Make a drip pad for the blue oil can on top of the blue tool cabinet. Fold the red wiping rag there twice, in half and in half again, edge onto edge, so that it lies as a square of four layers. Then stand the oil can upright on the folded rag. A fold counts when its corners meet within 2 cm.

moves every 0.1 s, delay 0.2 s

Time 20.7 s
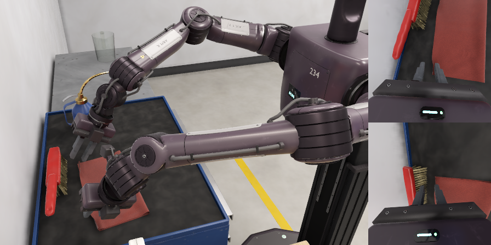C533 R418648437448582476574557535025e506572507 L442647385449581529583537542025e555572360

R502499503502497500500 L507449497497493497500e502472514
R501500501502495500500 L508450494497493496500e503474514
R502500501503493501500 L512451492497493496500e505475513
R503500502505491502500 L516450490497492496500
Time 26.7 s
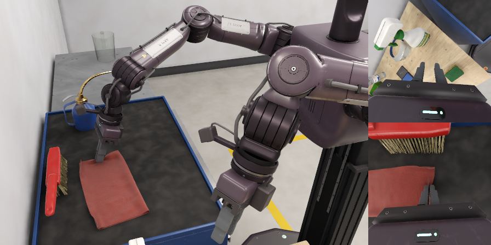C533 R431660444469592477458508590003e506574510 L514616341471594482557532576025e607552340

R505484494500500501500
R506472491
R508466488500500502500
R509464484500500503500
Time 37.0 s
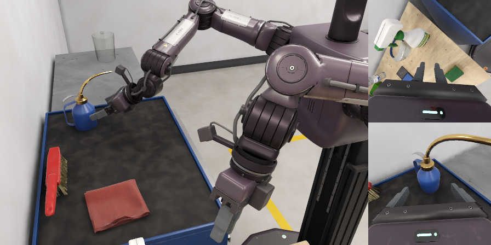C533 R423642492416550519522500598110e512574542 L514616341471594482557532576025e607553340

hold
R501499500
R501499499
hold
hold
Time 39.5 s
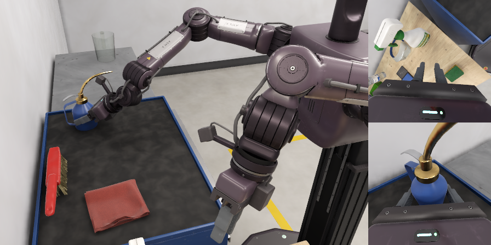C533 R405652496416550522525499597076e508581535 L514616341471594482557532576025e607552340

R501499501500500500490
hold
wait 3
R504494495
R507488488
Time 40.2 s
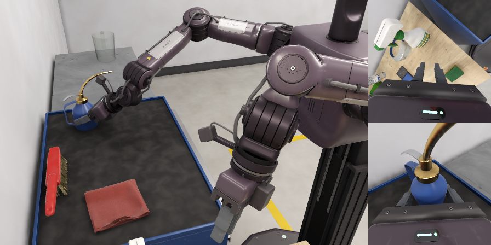C533 R405652496416550522525500597076e508581535 L514616341471594482557532576025e607552340

R511485477500499500500
R516487468500498500500
R519489461500494501500
R520491456500490501500
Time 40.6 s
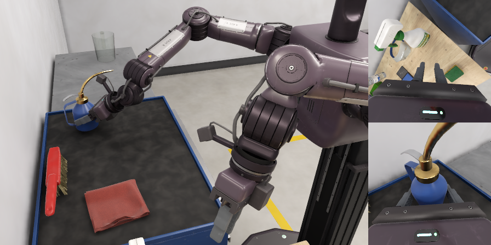C533 R410648487416550521524499597076e507580532 L513616342471594482557532576025e607552340

R521493456500488500500e498493488
R521494456500488500500
R521494455499488500500
R521495455499489500500
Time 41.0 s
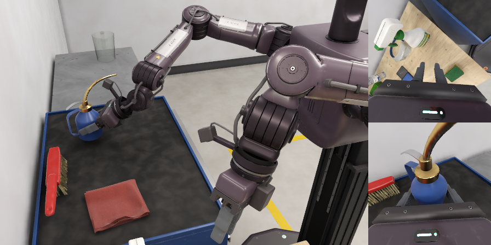C533 R418645467414550506507499600076e507577528 L514616341471594482557532576025e607553340

R521494455500489500500
R521495455500488500500
R521495456500488500500e499496483
R522495456500488500500e499495480
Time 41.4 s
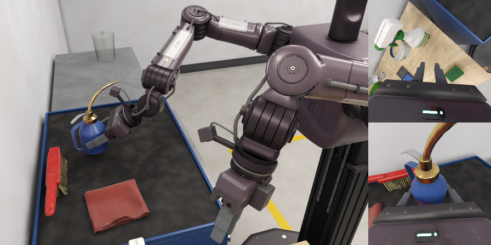C533 R427643446414550491489500599076e506577522 L514616341471594482557532576025e607553340

R522495456500488501500e499496479
R522496455499488501500
R522497456499489500500
R521499457500489500500
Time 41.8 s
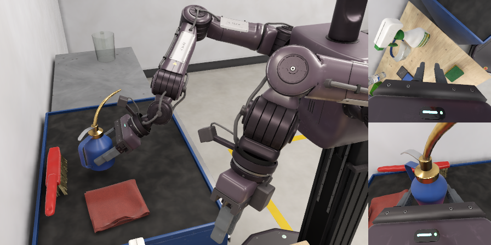C533 R437642426417550475471500596076e506575513 L514616341471594482557532576025e607553340

R521501457500491500500
R521505459500493500500
R518510466
R513515476e503511473
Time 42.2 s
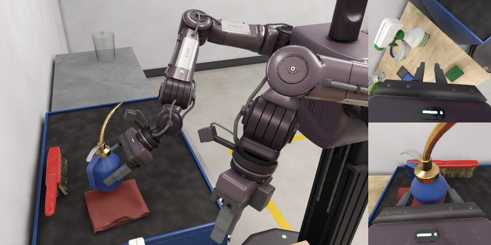C533 R447644404422550464457499590076e506577502 L514616341471594482557532576025e607553340

R508516488
R504513496
R502507501
hold
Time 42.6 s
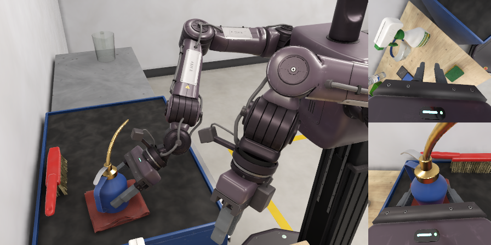C533 R449651398422550464457499591076e506581494 L514616341471594482557532576025e607552340

hold
hold
R501500501500500500534
hold
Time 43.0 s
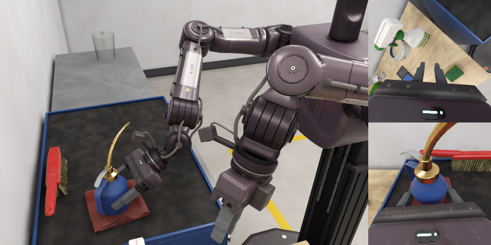C533 R449651399422550463457499590076e506581494 L514616341471594482557532576025e607552340

hold
hold
hold
hold
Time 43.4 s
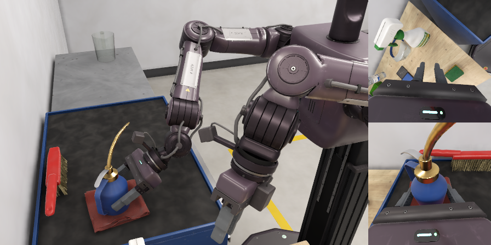C533 R449651398422550463457499590094e506581494 L514616341471594482557532576025e607552340

hold
hold
R502498502
R509493506
R517487510
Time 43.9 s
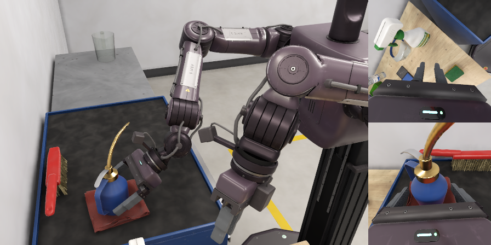C533 R449651398422550463457499590110e506581494 L514616341471594482557532576025e607552340

R524481513
R529475514
R529472514
R527469514e502485509
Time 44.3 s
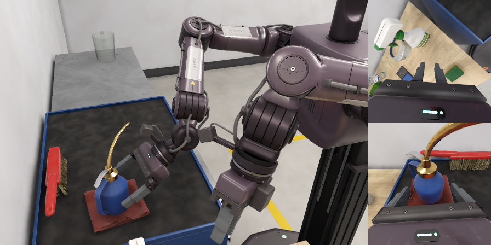C533 R458645403422550463457500590110e506577500 L514616341471594482557532576025e607552340

R525467513500500500500
R522466511
R516471508
R511478506
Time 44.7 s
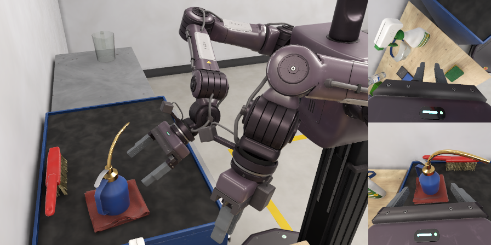C533 R469631408422550463457500590110e507571504 L514616341471594482557532576025e607552340

R505487504
R502496502
hold
hold
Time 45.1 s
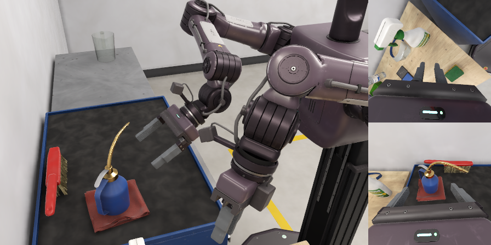C533 R473624410422550463457500590110e508568505 L514616341471594482557532576025e607552340

R510492505e504490498
R520484509e509477498
R525479512e514467500
R525477515e518463503
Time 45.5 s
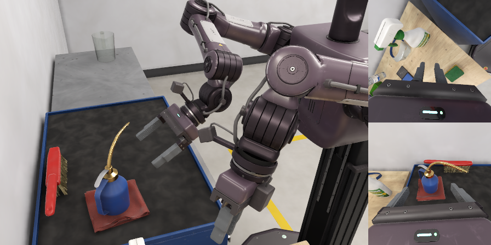C533 R475622411422550463457500590110e510563504 L513616341471594482557532576025e607552340

R520479516e518468505
R515483514e515475506
R508491508e509486504
hold
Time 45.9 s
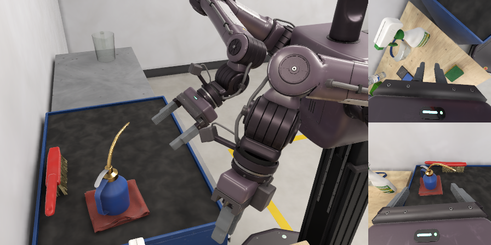C533 R485613417422550463457500590110e517548507 L514616341471594482557532576025e607552340

R500500501
hold
hold
hold
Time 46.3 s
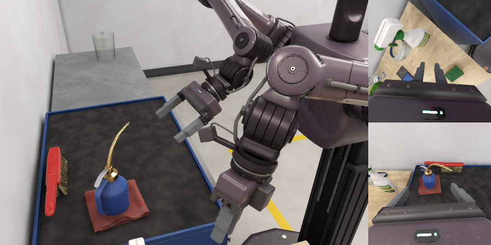C533 R486611418422550463457500590110e518547507 L514616341471594482557532576025e607552341

R502499502
R502499502
hold
hold
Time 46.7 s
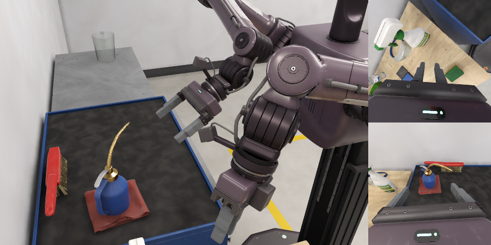C533 R486611418422550463457500590110e518547507 L514616341471594482557532576025e607552341

hold
hold
hold
hold
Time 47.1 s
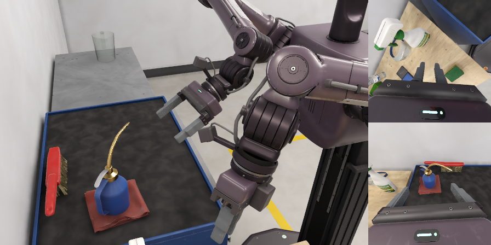C533 R486611418422550463457500590110e518547507 L514616341471594482557532576025e607552340

hold
hold
hold
hold
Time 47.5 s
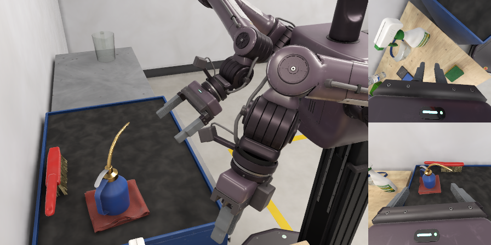C533 R486611418422550463457500590110e518547507 L514616341471594482557532576025e607552340

done
